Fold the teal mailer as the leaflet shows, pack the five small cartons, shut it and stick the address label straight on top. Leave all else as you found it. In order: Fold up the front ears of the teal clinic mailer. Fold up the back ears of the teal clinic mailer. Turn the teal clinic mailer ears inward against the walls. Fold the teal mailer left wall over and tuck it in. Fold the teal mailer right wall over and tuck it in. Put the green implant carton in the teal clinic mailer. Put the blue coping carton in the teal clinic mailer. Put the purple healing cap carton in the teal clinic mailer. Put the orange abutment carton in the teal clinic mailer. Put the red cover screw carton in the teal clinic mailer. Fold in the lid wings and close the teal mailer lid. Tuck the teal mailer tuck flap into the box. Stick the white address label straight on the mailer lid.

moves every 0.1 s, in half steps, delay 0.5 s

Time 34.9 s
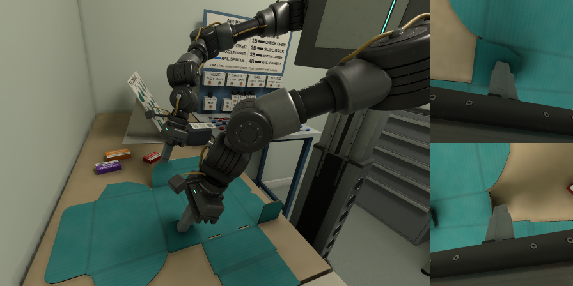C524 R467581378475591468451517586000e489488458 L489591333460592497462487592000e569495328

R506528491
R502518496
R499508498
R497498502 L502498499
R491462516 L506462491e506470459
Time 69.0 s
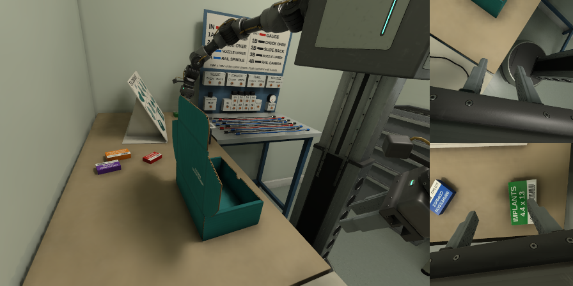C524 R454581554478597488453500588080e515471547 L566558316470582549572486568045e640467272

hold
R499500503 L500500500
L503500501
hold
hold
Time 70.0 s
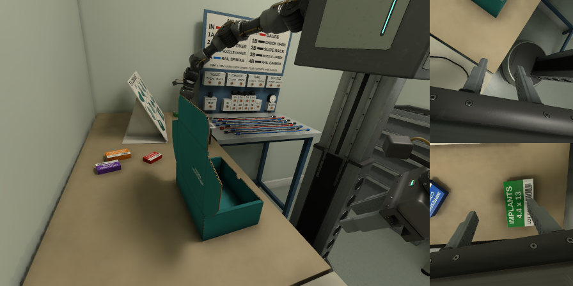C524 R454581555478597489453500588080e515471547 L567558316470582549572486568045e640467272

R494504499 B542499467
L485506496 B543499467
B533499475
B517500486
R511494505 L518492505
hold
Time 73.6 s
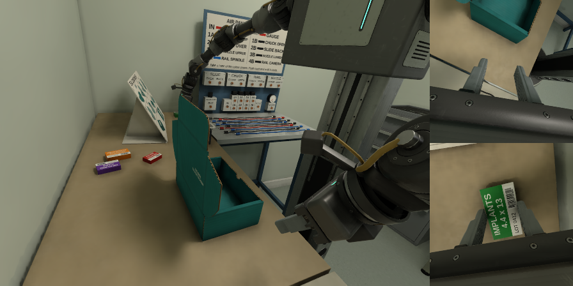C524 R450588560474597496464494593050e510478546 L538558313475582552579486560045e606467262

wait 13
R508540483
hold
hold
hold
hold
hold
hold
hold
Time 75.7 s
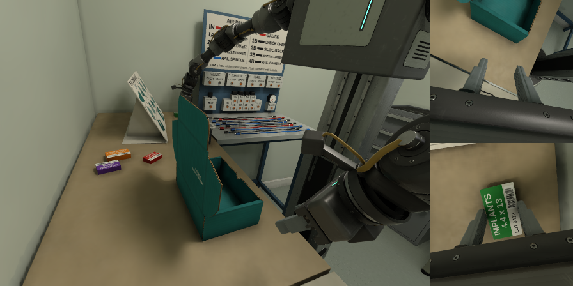C524 R450588560474597496464494593050e510477546 L538558313475582552579486560045e606467262

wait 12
R506536484
R506522484
R506500484
R506454484
R505410479493496497500
R514396452499488498500
R529422408499476498500
R536460379499468498500
R537486369500466500500
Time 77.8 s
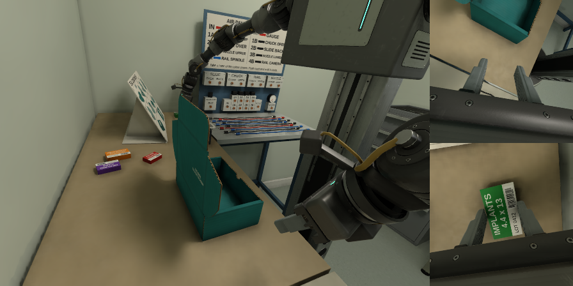C524 R451586558477597492463499593046e510474548 L537558314475582552579486560045e606467262

R535502366499466498500
R537504366499466498500
R539500368497466499500
R542500366498466501500
R539500365500466500500
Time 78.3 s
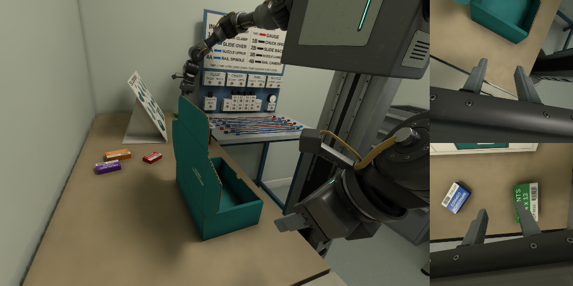C524 R457570540479597488449500586046e515459553 L538558313475582552579486560045e606467262

R539502365500464500500
R537502369499466498500e462546465
R539502368499466498500e456550457
R539500368500466500500e449552445
R541502364500464500500
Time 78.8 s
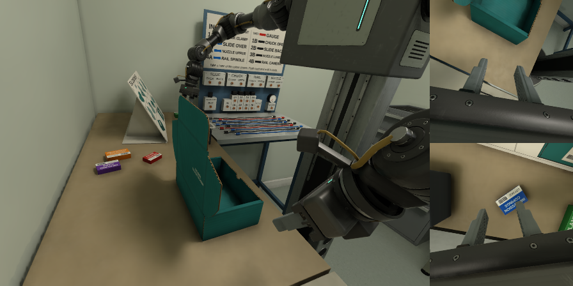C524 R467570504484597482424500565046e512464550 L538558313475582552579486560045e606467262

R540502367500466500500
R540502367499466498500
R539500368500466500500
R539500368500466500500
R540500367500466500500
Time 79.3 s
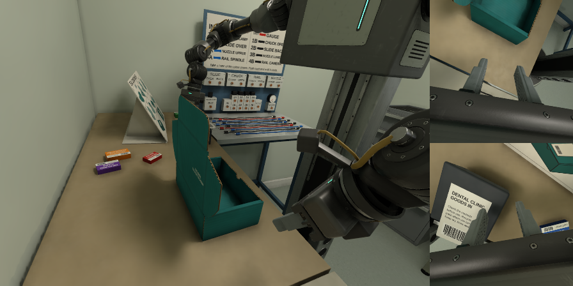C524 R475571474489597478410500543046e501477539 L537558314475582552579486560045e606467262

R540502367500466500500e451540374
R540500369500466500500e456530368
R540500369500466500500e458512359
R541500371500466500500e467504358
R540500369500466500500e472492355
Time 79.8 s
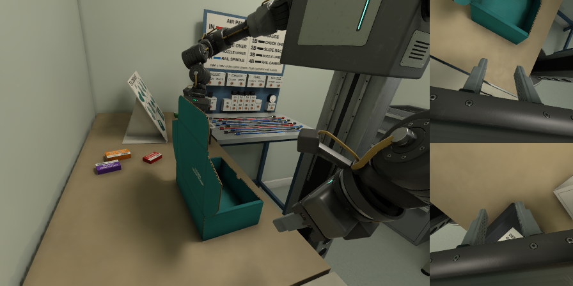C524 R486571438497597476401500512046e487491514 L537558313475582552579486560045e606467262

R541500368500466500500e482488353
R538500371500466500500e495490356
R540500369500466500500e510496361
R538500381500468500500e519498371
R527498422500480500500
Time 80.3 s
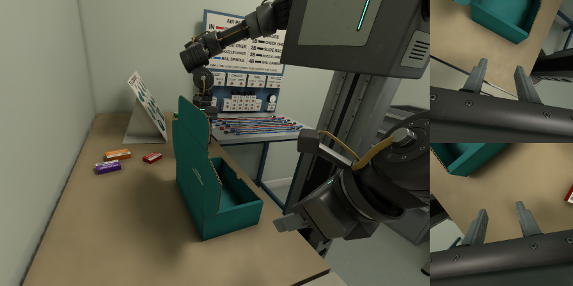C524 R494571409503597476401500486046e478495480 L537558313475582552579486560045e606467262

hold
R501500497
hold
hold
R487496542500510500500
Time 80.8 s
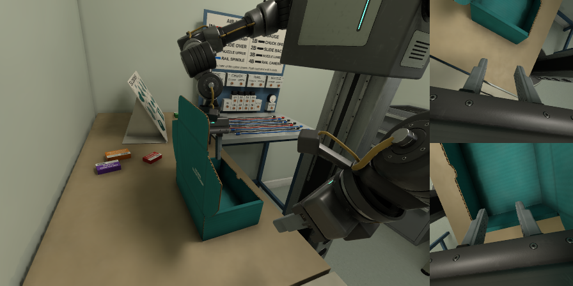C524 R504571378510597478409500459046e480493448 L538558313475582552579486560045e606467262

R476494582500520500500
R467496612500528500500
R466498617497530499500
R466500617499530498500
R466502614500528500534e501488623
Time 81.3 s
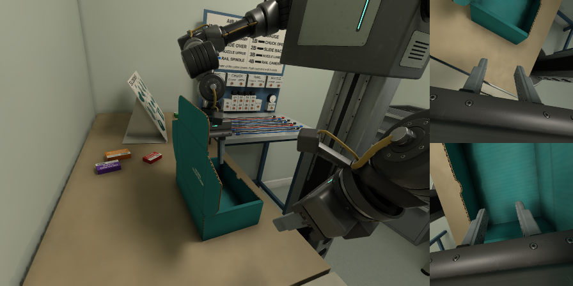C524 R504571377510597478409500458046e479493450 L537558314475582552579486560045e606467262

R466502610500528500500
R467502612502528499500
R466502614502530499500
R466500617500530500500
R466502617500530500500
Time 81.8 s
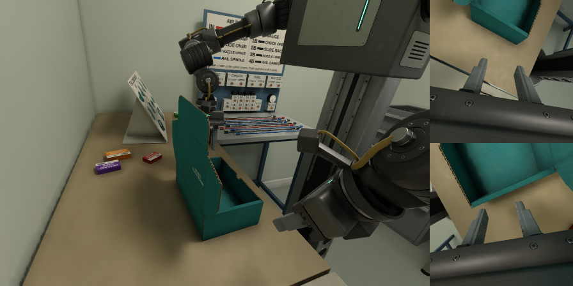C524 R495570406504597476402500483046e477493480 L537558314475582552579486560045e606467262

R466502614500528500500
R466502614500528500500
R468502613500528500500e547456598
R465500613500528500500
R466500614500528500500
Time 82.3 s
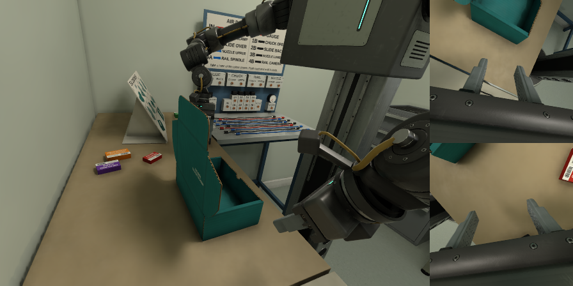C524 R487571434498597476400500508080e483488510 L537558314475582552579486560045e606467262

R466502617500528500500
R466502617500530500500
R465500616500530500500
R466500614501530502500
R466500614501528502500
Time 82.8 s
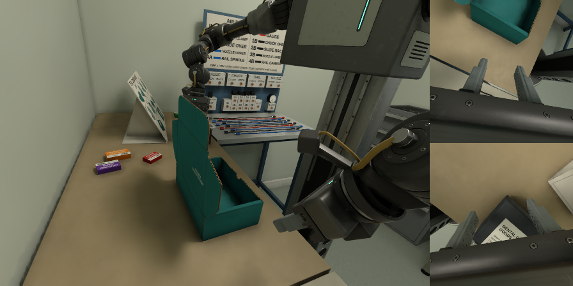C524 R479571462493597477405500531080e495478533 L538558313475582552579486560045e606467262

R467502616500528500500
R466502614500528500500
R467502616500530500500
R466500614500530500500
R467500616500530500500
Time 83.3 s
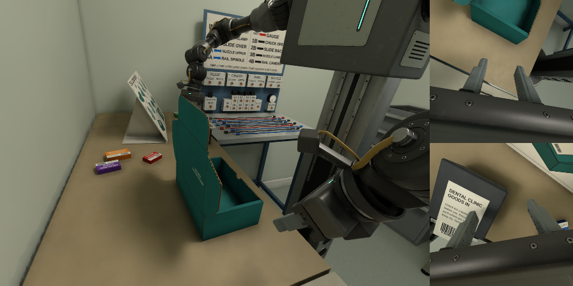C524 R471571488488597479415500552080e507467547 L538558313475582552579486560045e606467262

R466500614501528502500
R467502616501528502500
R467502616500530500500
R467502616500530500500
R466504614501528502500
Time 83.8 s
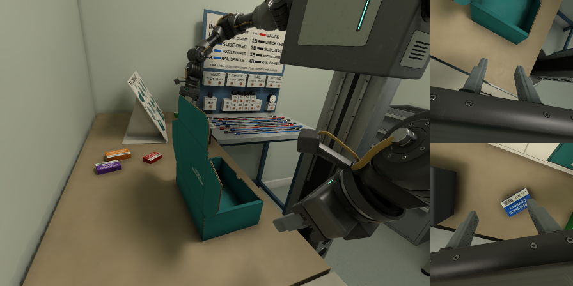C524 R462572519483597483432501573080e514461552 L538558313475582552579486560045e606467262

R469514608501526502500
R478546582502520499500
R486574551502514499500
R493562522e477550472
Re488518486
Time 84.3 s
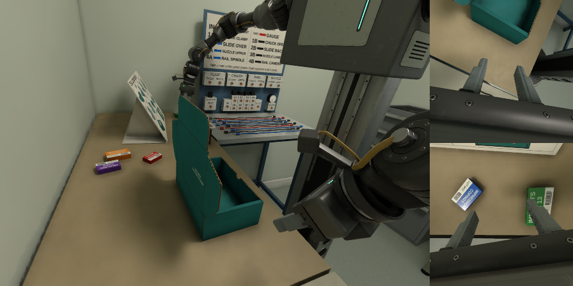C524 R455572545479597487450501586080e515461553 L538558313475582552579486560045e606467262

hold
R503500498
hold
R502506496500502500500
R504512492500506500500
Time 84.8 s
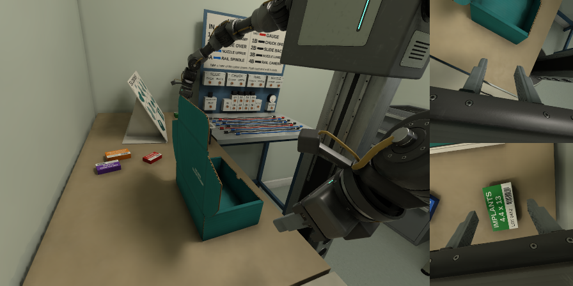C524 R451583560478597490461501592080e509472547 L537558313475582552579486560045e606467262

R508526490
R506542494
R503548498
R502538499
R500522500500500500466
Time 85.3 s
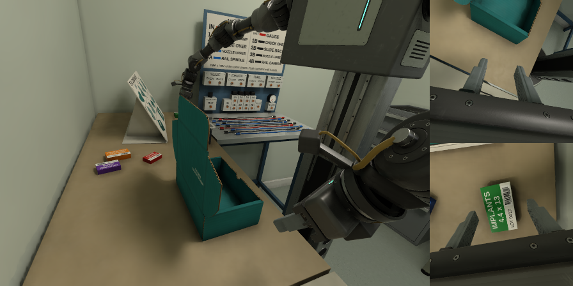C524 R451584560478597491462500592080e509472547 L538558313475582552579486560045e606467262

hold
hold
hold
hold
hold
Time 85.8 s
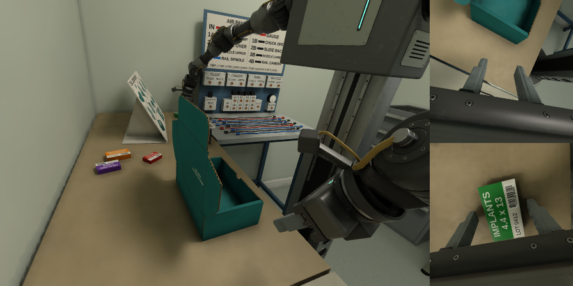C524 R452593559478597491463500593080e508479544 L537558313475582552579486560045e606467262

hold
hold
R500490500
R500474500500500500495
R500442500
